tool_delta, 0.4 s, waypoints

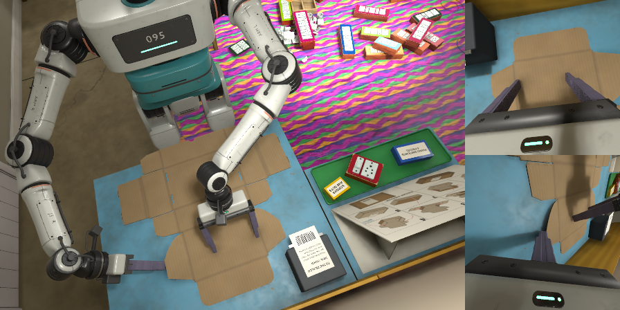R -292 901 100, 64 76 6, 76 -64 -5, 0. L -74 899 170, 14 90 -41, -95 0 -32, 120. Base. Camera 917, -8 89 45, 100 9 0

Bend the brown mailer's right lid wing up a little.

R511534509491500505501 L492502511499498500500 B500500500
